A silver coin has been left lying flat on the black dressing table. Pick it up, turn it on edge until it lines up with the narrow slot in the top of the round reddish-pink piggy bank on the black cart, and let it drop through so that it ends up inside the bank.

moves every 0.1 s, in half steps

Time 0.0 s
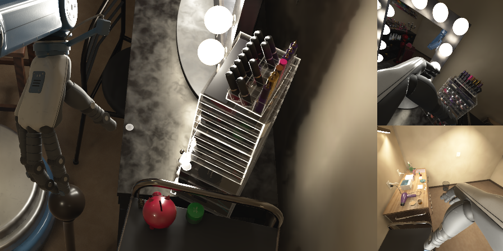C555 R483753411550583474454500411136t521485675i530648677m506649678r482650673l460647646e432642375 L507770552550538422415506448136t521515675i530352677m506351678r482350673l460353646e361803626

R496498503 L498498502
Ri499500500m500497500
Ri497500500m500473498r500485502l500497502
R498496502i494500500m501438479r501441491l502469509
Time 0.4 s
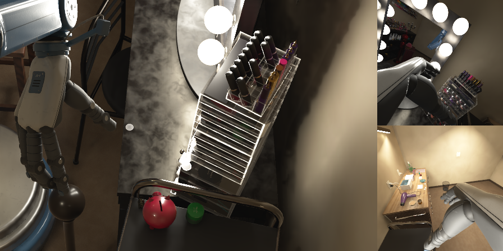C555 R483753411550583474454500411134t521485675i528648677m506631677r482639674l460644647e432642375 L507770552550538422415506448136t521515675i530352677m506351678r482350673l460353646e361803626

Ri493500499m502424446r502416458l509424494
Rm503445439r503430425l510414454
Rm502477457r502470440l506446436
Rm501495484r501494471l501487452
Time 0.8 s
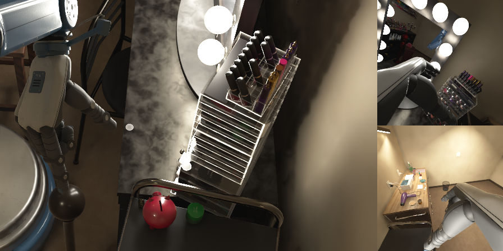C555 R483753411550583474454500411097t521484675i522643678m509562613r485557602l469553598e432642375 L507770552550538422415506448136t521515675i530352677m506351678r482350673l460353646e361803626

Rm500499491r501499495l499502479
Ri500501500m500500494r501500493l501501491 L496498503
Rt500503501i500498500l501500495
Rt500507501i500495500r500501495
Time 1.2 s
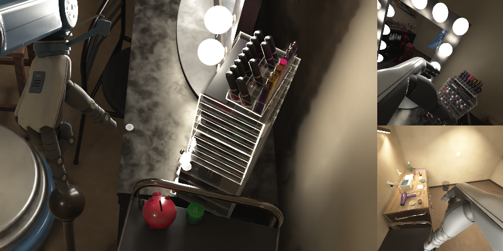C555 R483753411550583474454500411095t522486676i522642678m509562606r486557595l470555585e432642375 L507770552550538422415506448136t521515675i530352677m506351678r482350673l460353646e361803626

Rt500510501i500491500
Rt500511501i500491500
Rt499510500i499490500
Rt499510500i499490500
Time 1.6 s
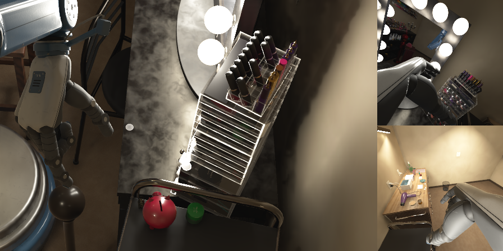C555 R483753411550583474454500411074t521500677i521629678m509562606r486557594l470555585e432642375 L507770552550538422415506448136t521515675i530352677m506351678r482350673l460353646e361803626

Rt500511500i500489500
Rt500510500i500489500
Rt500511500i500490500
Rt500510500i500490494
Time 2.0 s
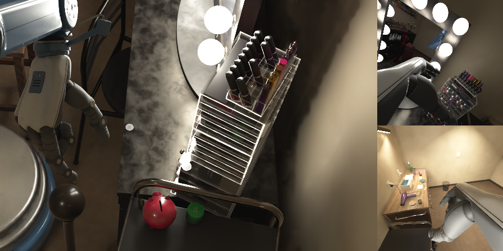C555 R483753411550583474454500411054t521513677i521615678m509562606r486557594l470555585e432642375 L507770552550538422415506448136t521515675i530352677m506351678r482350673l460353646e361803626

Rt500509499i500490488
Rt500509494i501490483
R496498503t501510487i502491485
R494502501502502500500t501509483i502491491
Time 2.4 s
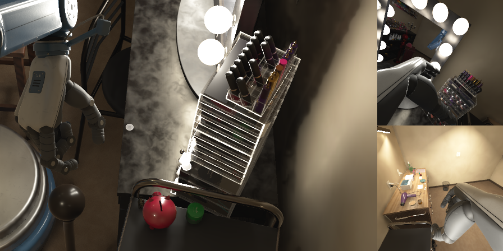C555 R483753411550583474454500411033t522527668i523600658m509562606r486557594l470555585e432642375 L507770552550538422415506448136t521515675i530352677m506351678r482350673l460353646e361803626

R492510499504504501500t500503491i502491496
R487516498509506503500t501503491i501493499e490502492
R485522497513506502500t501506494e484504491
R481528495515508503500t502509495i500498500e479508485
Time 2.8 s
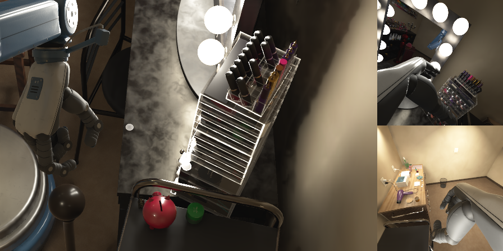C555 R481757410548585478451506413023t523533656i524593657m509562606r486557594l470555585e429643373 L507770552550538422415506448136t521515675i530352677m506351678r482350673l460353646e361803626

R477534496519510505500t501510498e474514482
R475540496521512504500t500500501i501496498m500500499r500500499l501500499e472516479
R474546501525514504500t500499500i500499500m500501500r500500499l501500500e467520475
R472552503529516505500t501501499r499500500e463524474
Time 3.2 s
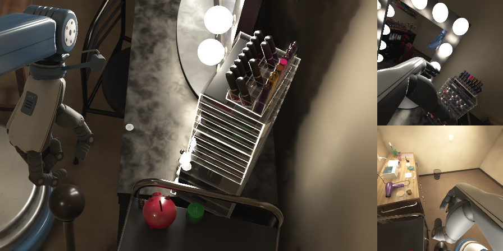C555 R476767410544589488443517420019t524537655i525591656m509562605r486557594l470555584e424646368 L507770552550538422415506448136t521515675i530352677m506351678r482350673l460353646e361803626

R469554510533518504500t501504498i500498499m500500499r500500499e459526473
R470556513535520502500t501510497i501491497m500500496r500501496l500501497e456532471
R469560520537522502500t500502500i500501500m500500501r501500500l500500501e454538470
R472562525541522501500t500500501m500500502r500500501l500500501e450542468
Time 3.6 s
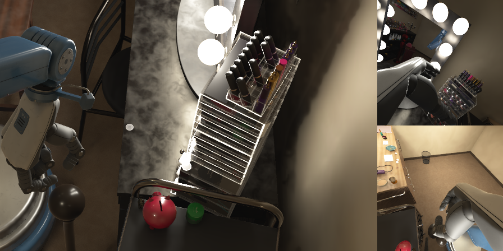C555 R471779414541591504431534436011t525543653i525589655m509562604r486557592l470556584e415652362 L507770552550538422415506448136t521515675i530352677m506351678r482350673l460353646e361803626

R474562535545524500500i499505502e448546469
R479560542546526498500e446550469
R484560549548526496500e444558469
R489556555550528493500e444564473
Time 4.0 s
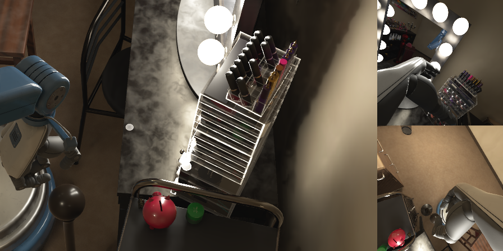C555 R468792424546585525423552463014t524542654i524592657m509562605r486557593l470556584e404663356 L507770552550538422415506448136t521515675i530352677m506351678r482350673l460353646e361803626

R497552562552530493500e444568473
R504546566553532491500e447574479
R510542567553532489500e446580481
R518538568552534487500
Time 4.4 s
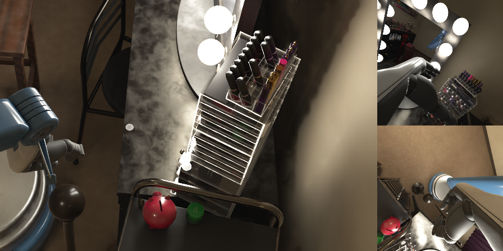C555 R470801438558570541422563502014t524542654i524592657m509562605r486557593l470556585e394677351 L507770552550538422415506448136t521515675i530352677m506351678r482350673l460353646e361803626

R524534569550534487500
R530528568550536487500
R534526565548538485500
R539524560546540486500e470594503
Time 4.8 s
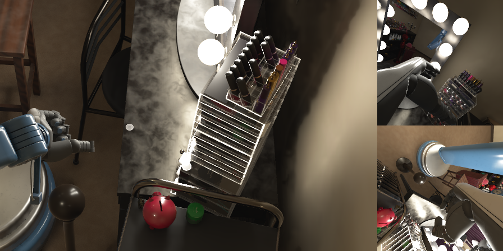C555 R478805451575550544433561543014t524542654i524592657m509562605r486557593l470556585e386695350 L507770552550538422415506448136t521515675i530352677m506351678r482350673l460353646e361803626

R541522558546540486500e477594506
R544520553544540486500e484594511
R541524550541540489500e489598516
R538522544537540489500e491594520
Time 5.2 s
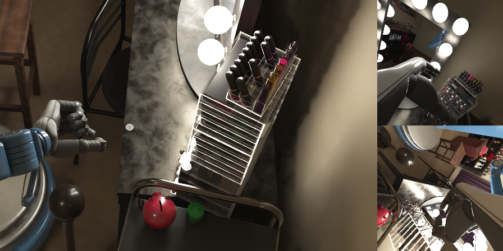C555 R488809460588533533454547576014t524542654i524592657m509562605r486557593l470556585e382713351 L507770552550538422415506448136t521515675i530352677m506351678r482350673l460353646e361803626

R536524544535540492500e496594523
R534528541531538492500e499594527
R529530539528536495500e506592532
R525532538524534498500e510586533
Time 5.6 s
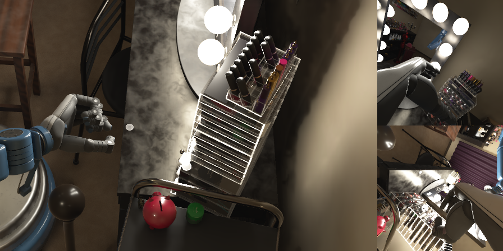C555 R495815467596524515478529593014t524542654i524592657m509562605r486557593l470556585e383732356 L507770552550538423415506448136t521515675i530352677m506351678r482350673l460353646e361803626

R521532537522534498500e514578532
R516534536520532498500e516574534
R510534535516528501500e518568535
R506534533515526503500e520562535
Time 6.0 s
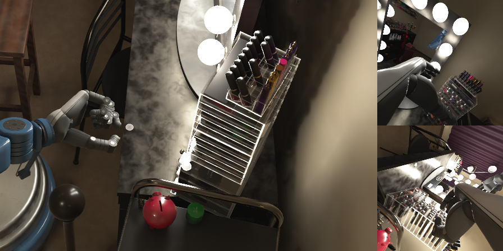C555 R499822473597524497499516599014t524542654i524592657m509562605r486557593l470556585e385747363 L507770552550538423415506448136t521515675i530352677m506351678r482350673l460353646e361803626

R504534532513524504500e522556535
R502534532511522502500e524552534
R499530531509520503500e524546532
R497526529507518505500e524540530
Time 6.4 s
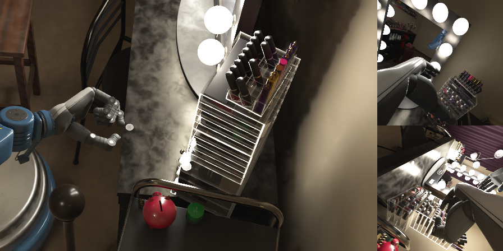C555 R500829478595527484514508599014t524542654i524592657m509562605r486557593l470556585e389757370 L507770552550538423415506448136t521515675i530352677m506351678r482350673l460353646e361803626

R495526527505516505500e523534528
R494522525503514504500e523530524
R492518524503512504500e518528523
R493514519503510504500e515522518
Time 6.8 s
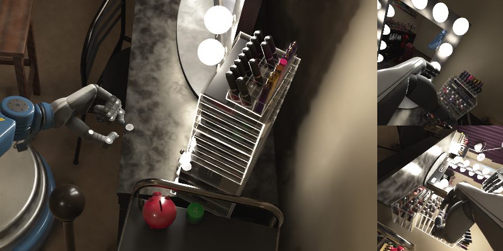C555 R499833482592530476523506597014t524542654i524592657m509562605r486557593l470556585e393764376 L507770552550538422415506448136t521515675i530352677m506351678r482350673l460353646e361803626

R495512515503506504500e513516516
R496510511500504502500e512510512
R495506509500504502500e510508508
hold
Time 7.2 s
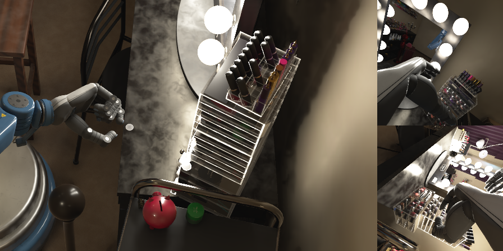C555 R498836484591532473526506596014t524542654i524592657m509562605r486557593l470556585e395766378 L507770552550538422415506448136t521515675i530352677m506351678r482350673l460353646e361803626

hold
hold
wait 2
R496496503
hold
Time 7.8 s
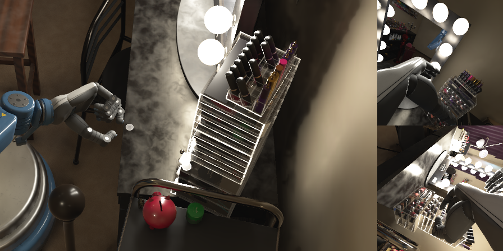C555 R498835484591532473526506596014t524542654i524592657m509562605r486557593l470556585e395767378 L507770552550538422415506448136t521515675i530352677m506351678r482350673l460353646e361803626

hold
hold
R497506515503502504500
R497518531508506509500
R497530551513508516500
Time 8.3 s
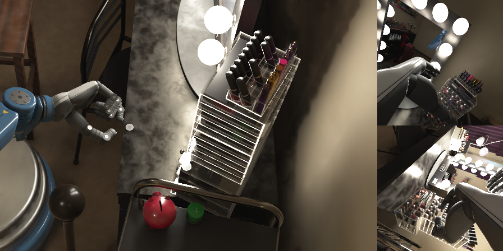C555 R498838487589537472529504596014t524542654i524592657m509562605r486557593l470556585e396769380 L507770552550538423415506448136t521515675i530352677m506351678r482350673l460353646e361803626

R495540564516512522500
R494550570521512525500
R495558572521514529500e525550559
R494562570521514529500e527546560
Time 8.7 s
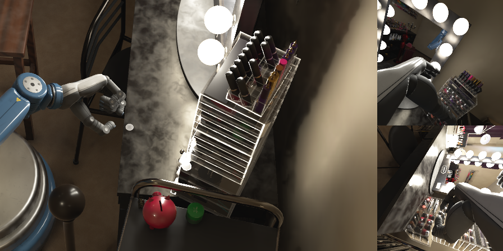C555 R497850501578556470537498593014t524542654i524592657m509562605r486557593l470556585e399779391 L507770552550538423415506448136t521515675i530352677m506351678r482350673l460353646e361803626

R494564568523514528500e525542561
R495568564523514528500
R498568559523514528500
R498572555523514528500
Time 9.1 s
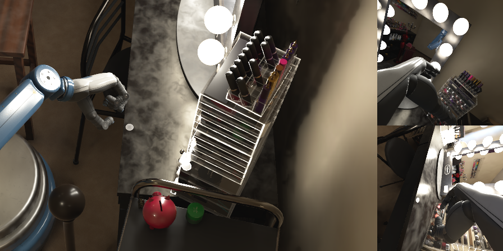C555 R495866514562574473547493588014t524542654i524592657m509562605r486557593l470556585e402788404 L507770552550538423415506448136t521515675i530352677m506351678r482350673l460353646e361803626

R497576549523512528500
R497578541521512527500
R499574531521512525500e517518540
R500566520518510521500e517512529
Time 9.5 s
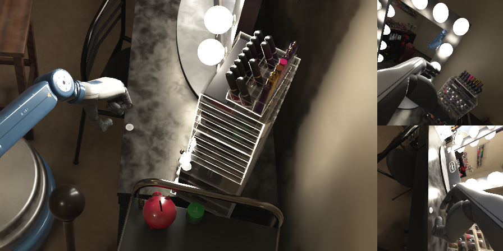C555 R494882522544587479556491582014t524542654i524592657m509562605r486557593l470556585e404793414 L507770552550538423415506448136t521515675i530352677m506351678r482350673l460353646e361803626

R500556512515508518500e514508522
R499540504512506512500e509504515
R498526500510504508500e506502509
R498512500e505500503
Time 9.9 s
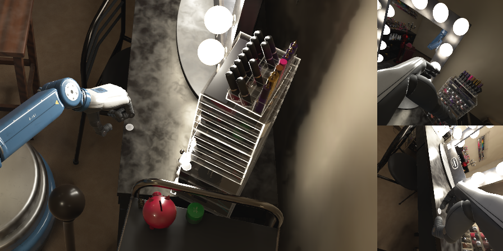C555 R494891523536592484560490579014t524542654i524592657m509562605r486557593l470556585e406794418 L507770552550538422415506448136t521515675i530352677m506351678r482350673l460353646e361803626

R498504500502500502500
hold
hold
hold
R511500504488502492500
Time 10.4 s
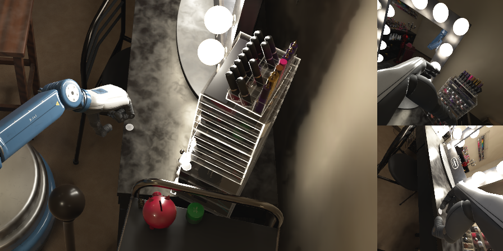C555 R494891523536592484560490579014t524542654i524592657m509562605r486557593l470556585e406794418 L507770552550538422415506448136t521515675i530352677m506351678r482350673l460353646e361803626

R524500508477504484500
R531500513470506477500
R532502511467506475500
R530506511470504477500
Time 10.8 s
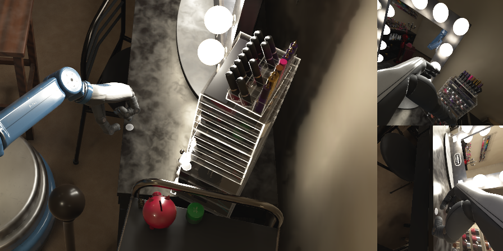C555 R502891525548581465562496578014t524542654i524592657m509562605r486557593l470556585e405799429 L507770552550538422415506448136t521515675i530352677m506351678r482350673l460353646e361803626

R530506509472504479500
R521504504479502485500
R511500504488502490500
R504498499495500495500
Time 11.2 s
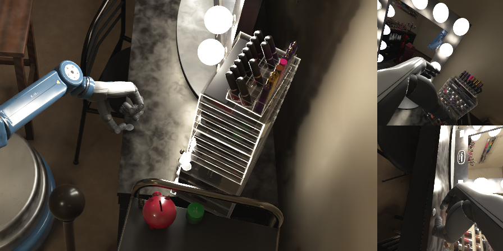C555 R506891526554571455564500577014t524542654i524592657m509562605r486557593l470556585e406802438 L507770552550538422415506448136t521515675i530352677m506351678r482350673l460353646e361803626

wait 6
R500498498
hold
hold
R498500498
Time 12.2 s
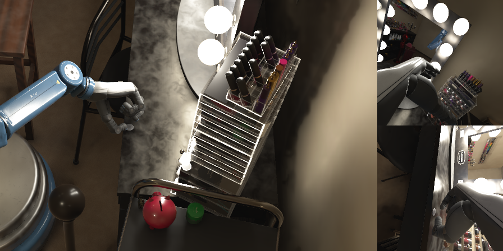C555 R506891525555571455564500577014t524542654i524592657m509562605r486557593l470556585e406802439 L507770552550538422415506448136t521515675i530352677m506351678r482350673l460353646e361803626

hold
hold
R492502501495500497500
R484508503492500491500
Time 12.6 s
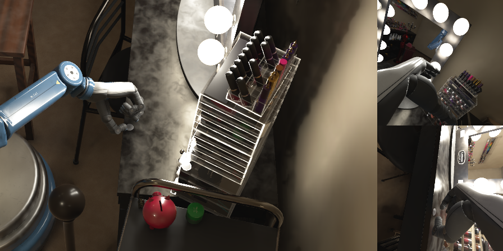C555 R506892525555570455564500577014t524542654i524592657m509562605r486557593l470556585e405802439 L507770552550538422415506448136t521515675i530352677m506351678r482350673l460353646e361803626

R483510505492500489500
R486510502492500489500
R492506501493500493500
R494506501
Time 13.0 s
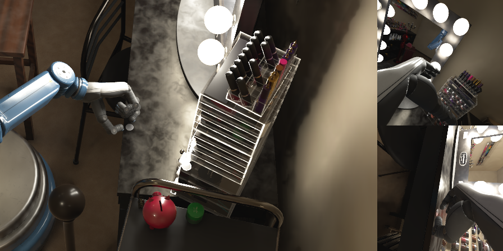C555 R504894526559564451564500577014t524542654i524592657m509562605r486557593l470556585e403804443 L507770552550538422415506448136t521515675i530352677m506351678r482350673l460353646e361803626

R500500498498500498500
hold
hold
hold
R498500498
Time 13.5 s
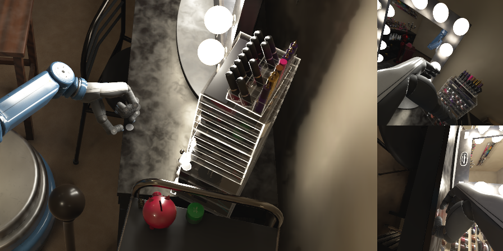C555 R504894526560563451564500577014t524542654i524592657m509562605r486557593l470556585e403804443 L507770552550538422415506448136t521515675i530352677m506351678r482350673l460353646e361803626

hold
R498502500
R498502500
R498504498
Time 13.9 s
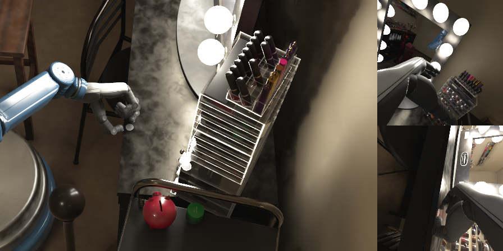C555 R504894526560563451564500577014t524542654i524592657m509562605r486557593l470556585e403804444 L507770552550538422415506448136t521515675i530352677m506351678r482350673l460353646e361803626

hold
R498502498
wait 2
R499502496t500506500i501496500
R501502496t500507500i501495500
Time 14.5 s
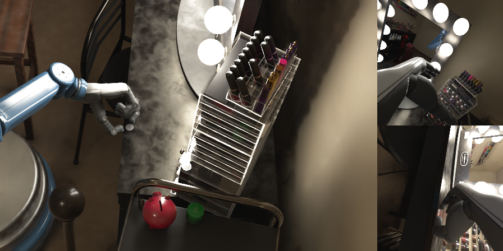C555 R504895526560563451564500577013t525543655i524592657m509562605r486557593l470556585e403804444 L507770552550538422415506448136t521515675i530352677m506351678r482350673l460353646e361803626

R503502493
Rt500498500i501495500
Ri501495500
Ri500495500
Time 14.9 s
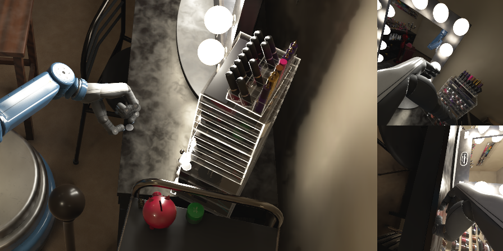C555 R504895526560563451564500577009t525544654i525587657m509562605r486557593l470556585e403804444 L507770552550538422415506448136t521515675i530352677m506351678r482350673l460353646e361803626

Ri500495500
Ri500495500
Ri501495500
Ri501495500
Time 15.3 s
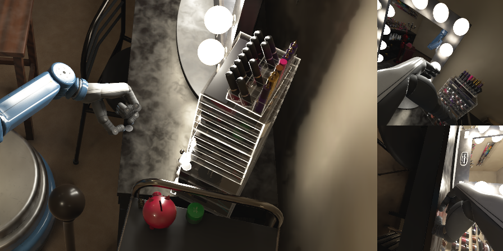C555 R505895526560563451564500577008t525543654i526583657m509562605r486557593l470556585e403804444 L507770552550538422415506448136t521515675i530352677m506351678r482350673l460353646e361803626

Ri501495500
Ri501495500
Ri500495500
Ri500495500
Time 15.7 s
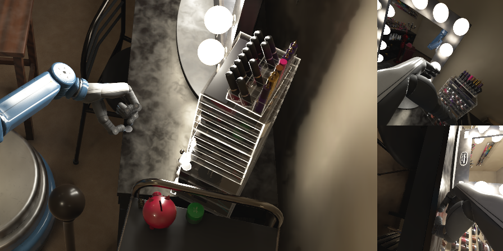C555 R505894526560563451564499577006t525543655i526579657m509562605r486557593l470556585e403804444 L507770552550538422415506448136t521515675i530352677m506351678r482350673l460353646e361803626

Rt500504500i500499499
Rt500506499i501497498m500500498r500500498l500500498
Rt500507499i501496498m500499495r500500496l501500496
R495502497r500500496l501501496
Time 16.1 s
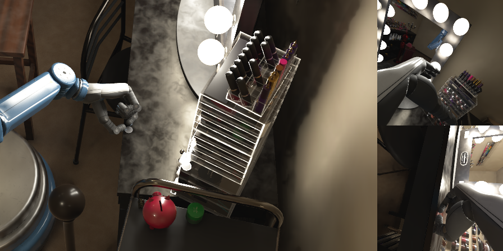C555 R505895526560563451564500577000t525548654i527577656m509561603r486557591l470556583e403804444 L507770552550538422415506448136t521515675i530352677m506351678r482350673l460353646e361803626

R495502497t500503499i500497499m500500495r500500496l501501496
Rt500502499i500497499m500500495r500500496l501501497
Rt500502500r500501496l500501497
R498498498i500498500m500500496r500501496l500501497
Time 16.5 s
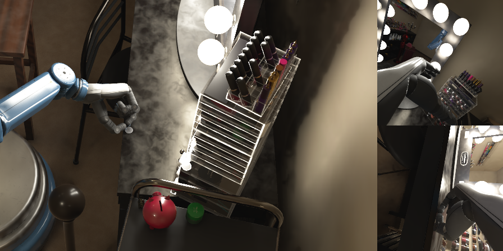C555 R505895526560563451564500577000t525552653i527573654m509561597r486557586l470557578e403804444 L507770552550538422415506448136t521515675i530352677m506351678r482350673l460353646e361803626

Rt500502500i500498500m500501496r500501496l500501497
Rr499501497l500501497
Rt500502499i500498500m500501497r499502498
Rm500501498
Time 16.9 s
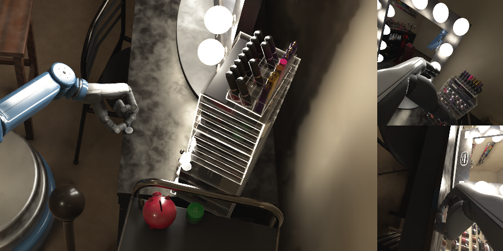C555 R505895525560563451564500577000t525553653i527571655m509562593r486559582l469559574e403804443 L507770552550538422415506448136t521515675i530352677m506351678r482350673l460353646e361803626

R500496498502500502500t500502500i500499500m500501499
R500492498507498505500t500498500i499506501m500500503r500499503l501499502
R499484496512496510500t500491502i498515501m500499510r500498506l501497507
R499474494519492515500t500488503i498519501m500499507r500497507l500498505
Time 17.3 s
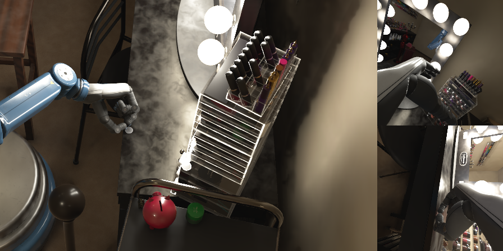C555 R505894525558567454563499578000t525550654i526578656m509562596r486558585l470557577e403803440 L507770552550538422415506448136t521515675i530352677m506351678r482350673l460353646e361803626

R496468491522490519500t500491501i498514501r500497505l500499503
R494468487524490522500m499500503r500498504l500500502
R489470486526490522500m499500506r500500503l501500502
R487474482526490522500m500499505l501500502
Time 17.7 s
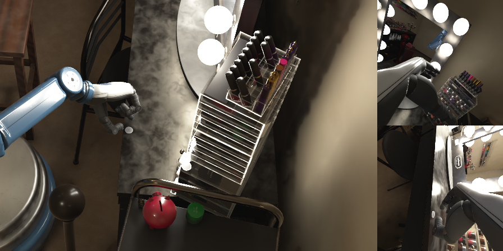C555 R503889524550581469557496582014t524541655i524592657m509562602r486555591l469556581e406798427 L507770552550538422415506448136t521515675i530352677m506351678r482350673l460353646e361803626

R482480481526490522500m500500503r500501502l501500503
R485486482522492520500r500501502
R487494486519492517500
R489498494514494512500
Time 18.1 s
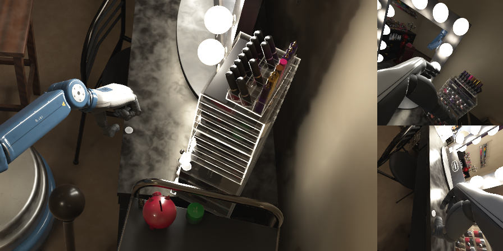C555 R499887522540590485552491585014t524541655i524592657m509561605r486557594l470556584e410792415 L507770552550538422415506448136t521515675i530352677m506351678r482350673l460353646e361803626

R495500493509496506500
R496500499
R498500498500500502500
hold
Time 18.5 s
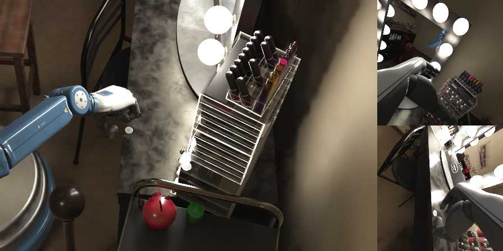C555 R498887521537592489551490585014t524541655i524592657m509561605r486557594l470556584e411790412 L507770552550538422415506448136t521515675i530352677m506351678r482350673l460353646e361803626

hold
hold
R502502502495502493500
R507506503487502486500
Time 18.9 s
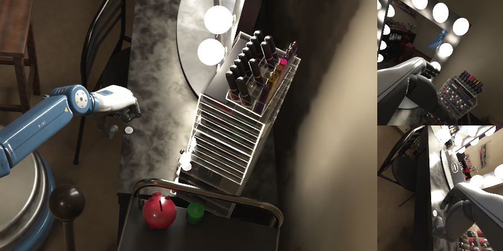C555 R499887521538591487552490585014t524541655i524592657m509561605r486557594l470556584e411790413 L507770552550538422415506448136t521515675i530352677m506351678r482350673l460353646e361803626

R510514508478502480500e480530546
R516516509473504474500e478534559
R514520512470504471500
R510522510472504470500
